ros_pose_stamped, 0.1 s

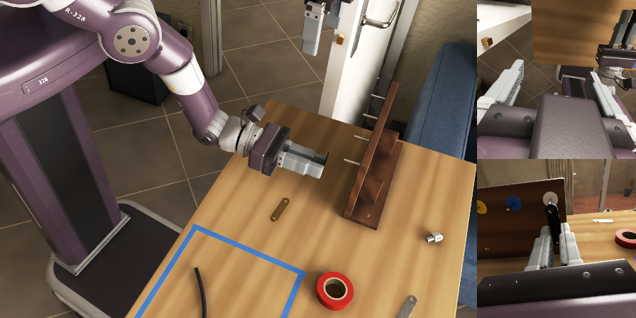R 537 135 104, 99 12 -5, 13 -99 8, 15. L 446 293 270, 0 0 -100, 0 -100 0, 94. Base. Camera 674 -374 702, -34 56 -75, 85 53 1
right_pose: {position: {x: 0.5373, y: 0.1353, z: 0.1045}, orientation: {x: -0.720, y: -0.073, z: -0.690, w: 0.016}}
right_gripper: {position: 0.0151}
left_pose: {position: {x: 0.4461, y: 0.2935, z: 0.2698}, orientation: {x: 1.000, y: 0.000, z: -0.001, w: 0.000}}
left_gripper: {position: 0.0940}
base: {forward: 0.0000, left: 0.0000, turn_left: 0.000}

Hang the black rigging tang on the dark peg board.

right_pose: {position: {x: 0.5466, y: 0.1438, z: 0.1001}, orientation: {x: -0.718, y: -0.045, z: -0.693, w: 0.040}}
right_gripper: {position: 0.0000}
left_pose: {position: {x: 0.4462, y: 0.2932, z: 0.2697}, orientation: {x: 1.000, y: 0.000, z: -0.001, w: 0.000}}
base: {forward: 0.0001, left: 0.0000, turn_left: 0.001}
